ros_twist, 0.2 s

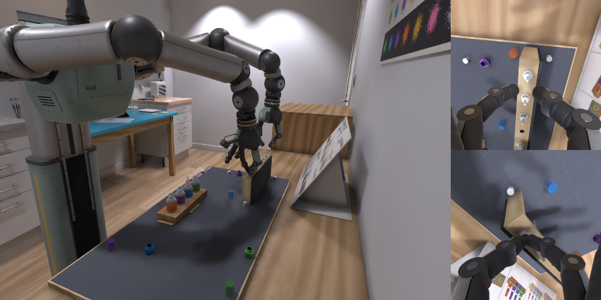R 592 127 137, 4 19 -98, -86 51 7, 0, tips 0 -10 145, 23 91 139, 0 7 147, -23 92 138. L 594 351 169, -6 -1 -100, 100 0 -6, 15, tips 0 17 145, 23 -100 132, 0 -16 147, -23 -100 132. Base. Camera 815 -634 440, -36 89 -29, 92 38 2

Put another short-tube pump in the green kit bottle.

right_twist: {linear: {x: -0.001, y: 0.001, z: 0.026}, angular: {x: 0.00, y: 0.00, z: 0.00}}
right_gripper: {position: 0.000}
right_thumb: {thumb_x: 0.000, thumb_y: 0.000, thumb_z: 0.000}
right_index: {index_x: 0.000, index_y: 0.000, index_z: 0.000}
right_middle: {middle_x: 0.000, middle_y: 0.000, middle_z: 0.000}
right_ring: {ring_x: 0.000, ring_y: 0.000, ring_z: 0.000}
left_twist: {linear: {x: 0.000, y: 0.000, z: 0.000}, angular: {x: 0.00, y: 0.00, z: 0.00}}
left_gripper: {position: 0.015}
left_thumb: {thumb_x: 0.000, thumb_y: 0.000, thumb_z: 0.000}
left_index: {index_x: 0.000, index_y: 0.000, index_z: 0.000}
left_middle: {middle_x: 0.000, middle_y: 0.000, middle_z: 0.000}
left_ring: {ring_x: 0.000, ring_y: 0.000, ring_z: 0.000}
cmd_vel: {linear: {x: 0.000, y: 0.000}, angular: {z: 0.00}}
